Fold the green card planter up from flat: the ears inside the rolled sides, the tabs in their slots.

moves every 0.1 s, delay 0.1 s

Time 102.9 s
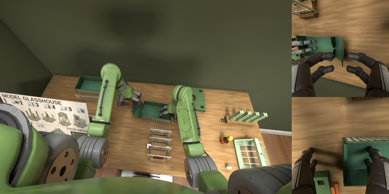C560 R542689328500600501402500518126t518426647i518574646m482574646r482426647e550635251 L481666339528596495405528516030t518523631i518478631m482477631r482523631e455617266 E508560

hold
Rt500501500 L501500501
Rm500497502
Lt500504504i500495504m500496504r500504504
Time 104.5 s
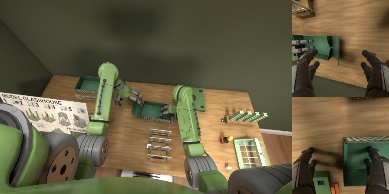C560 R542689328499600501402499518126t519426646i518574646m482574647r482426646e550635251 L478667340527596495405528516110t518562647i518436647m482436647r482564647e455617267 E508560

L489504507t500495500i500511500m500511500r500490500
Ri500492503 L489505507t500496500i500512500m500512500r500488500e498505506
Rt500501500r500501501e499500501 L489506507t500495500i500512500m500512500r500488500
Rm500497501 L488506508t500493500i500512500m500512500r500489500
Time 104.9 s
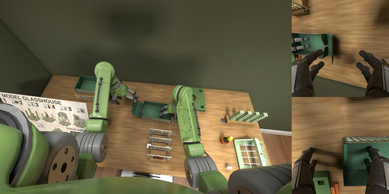C560 R542689328500600501402499518126t518426647i518574646m482574647r482426646e550635251 L473668343528596495405528516090t518555647i518450647m482449647r482551647e454618270 E508560

L488506508t500492500i500512500m500512500r500488500
L489508507t500492500i500512500m500512500r500488500
L492509506501500501500t500492500i500512500m500512500r500488500
L496511503t500491500i500512500m500512500r500488500
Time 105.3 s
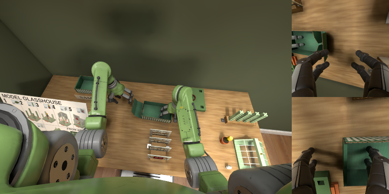C560 R542689328500600501402499518126t518426646i518574646m482574646r482426647e550635251 L468672346527596495405528516066t518545647i518464647m482464647r482537647e453619273 E508560

L499511501t500490500i500512500m500512500r500488500
L499511500500500501500t500488500i500505500m500505500r500495500
Ri500492504 L499511500t500488500i500505500m500505500r500494500
L500510501t500488500
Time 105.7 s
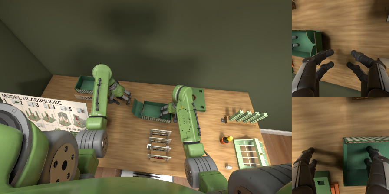C560 R542689328500600501402499518126t518426646i518574646m482574646r482426647e550635251 L467676347526596495405527516041t518532647i518475647m482475647r482526647e453621273 E508560

L500509501t500495499i500510498m500510498r500490498
Rr500501500 L500507500t500498500i500501500m500501500r500499500
L500507500t500498500r500501500
Rt500501501 L501506500
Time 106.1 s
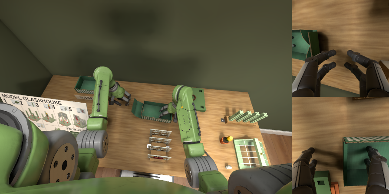C560 R542689328499600500402499518126t518426646i518574647m482574646r482426647e550635251 L467680347526596495405527516028t518524647i518481646m482480646r482520646e453622273 E508560

L506504499500500497500
Ri500492502 L513501498499500493500
L519495497499500493500
L523489497
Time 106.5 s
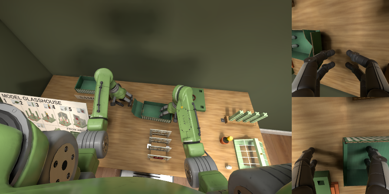C560 R542689328499600500402499518126t518426647i518574647m482574646r482426647e550635251 L471681346532595494407532516028t518522647i518478647m482478647r482522646e453623273 E508560

L525488496
Rt500501500 L526489495
L526492496
L526494496
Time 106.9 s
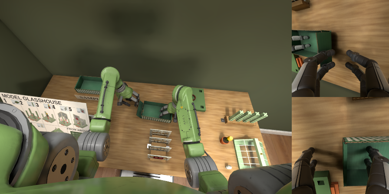C560 R542689328500600501402499518126t518426647i518574646m482574646r482426647e550635251 L482676344533594495407534516028t518522647i518478647m482478647r482522646e455622271 E508560

L525496496502499500500e504503495
Re499502500 L523499496505498501500e503508489
L521501496510497502500
L517503496514496503500
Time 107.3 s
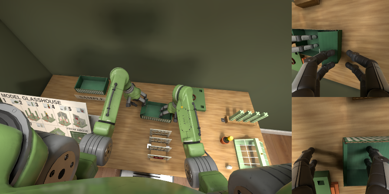C560 R542689328500600501402499518126t518426647i518574646m482574646r482426647e550635251 L493674343532595500406531516028t518522647i518479646m482478647r482522646e457622269 E508560

Rt500501500 L512506496517495504500
Rt499500500 L509508497518495505500i500497501
Rt499500500 L506509497518496506500
Rt500500501i500492503 L504509498519497506500i500497501
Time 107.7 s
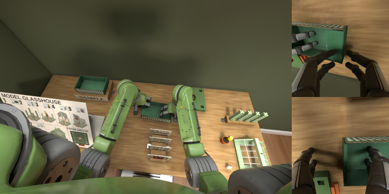C560 R542689328500600501402499518126t518426646i518574646m482574646r482426647e550634252 L498676342525593526404521516028t518522647i518479646m482478647r482522646e455627256 E508560

Ri500492504 L502509498519498506500
Rt501501500m500497502 L500508499519498505500
L499507499519498504500
Rr500501500 L498505498518498504500i500501500
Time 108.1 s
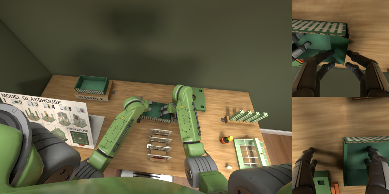C560 R542689328500600501402500518126t518426647i518574647m482574647r482426647e550634252 L498679342516584552402508517030t518522647i518476647m482478647r482522646e449630245 E508560

L498504498518499503500
Ri500492503 L498503499518500502500i500502499
L498502499518500500500
L498501499517500498500i500503499
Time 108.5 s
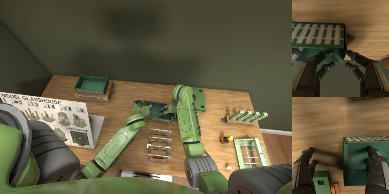C560 R542689328499600501402499518126t519426646i518574647m482574647r482427646e550634252 L498680341513568573401500517031t518522647i518476647m482478647r482522646e441631238 E508560

L498502499511500498500
Ri500492502 Li500503499
Rm500496500 L499501501i500504499
hold
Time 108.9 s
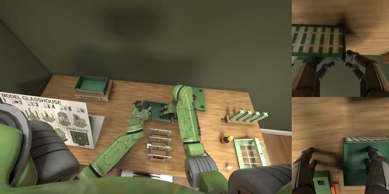C560 R542689328499600501402499518126t519426646i518574647m482574647r482427646e550634252 L497680341514557581401500517030t518522647i518476647m482478647r482522646e437631235 E508560

Rt500501501r500500501
Lt500496500i500499500m500492500r500494500
Rt499502501 Lt500485499r500485495
Rm500497502 Lt500485499i500507502m500494500r500485495
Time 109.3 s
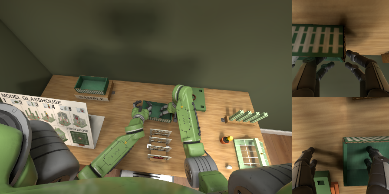C560 R542689328500600501402500518126t519426647i518574646m482574646r482426647e550634252 L497680341514557581401500517028t518520647i518475647m482474647r482519646e437631235 E508560

Li500511499r500486494
Rt500501500 Lt500493499r500486493
Lt500491498i500507498r500487493
Rt501500500 Lt501489497
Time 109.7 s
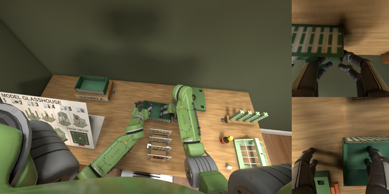C560 R542689328500600501402500518126t518427647i518574646m482574646r482426647e550634252 L497680341514557581401500517012t518509647i518481647m482471647r482500638e437631235 E508560

Ri500492503r500500499 Lt501488495
Lt501487493r500498499
Lt500487492
Rt500501500
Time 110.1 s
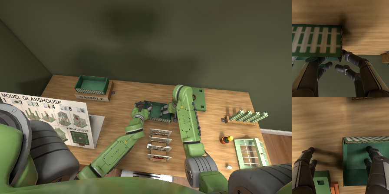C560 R542689328500600501402499518126t519426647i518574646m482574647r482426646e550634251 L497680341514557581401500517010t519506646i518480648m482471647r482494635e437631235 E508560

hold
Ri500493503
Rt499501500m500498501 Lt500498499i500505499r500496495
Lt500497498i500515495
Rt499501501 Lt500495497
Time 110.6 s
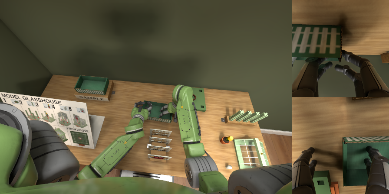C560 R542689328499600501402499518126t519426646i518574647m482574647r482426646e550634251 L497680341514557581401500517011t518507646i518480648m482471647r482493634e437631235 E508560

Rt500501501 Lt500491495
Ri500493504r500500501 Lt500487494
Rt500501501 Lt500484493
Ri500493503 Lt500481492
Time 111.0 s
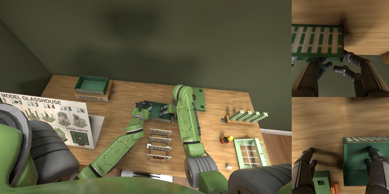C560 R542689328500600501402500518126t518427647i518574647m482574647r482426646e550634252 L497680341514557581401500517009t518508646i518484647m482471647r482490630e437631235 E508560

Rt500501500
hold
Rr500501500
Rt501500500
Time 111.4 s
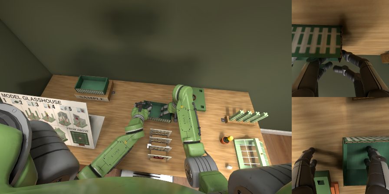C560 R542689328499600501402499518126t518427647i518574647m482574647r482426647e550634252 L497680341514557581401500517007t518506646i518483647m482471647r482490630e437631235 E508560

Ri500493502
Rr500501500
Ri500494502 Lt500499499i500505500
Lt500498497i500515494
Lt501496496i500515494
Rm500498501 Lt501491494
Ri500493502 Lt500487493i500513495
